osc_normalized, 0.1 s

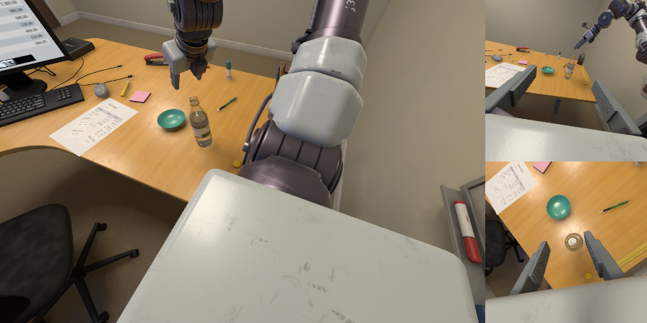R 408 -448 277, 47 -22 -85, -45 -89 -2, 62. L 522 70 320, -7 -99 -8, -100 7 -1, 104. Camera 81 -66 580, 21 -51 -83, -93 -38 0

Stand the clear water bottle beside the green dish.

[-0.015, -0.001, -0.039, 0.018, 0.039, -0.007, -0.20, 0.000, 0.000, 0.000, 0.000, 0.000, 0.000, -1.00]
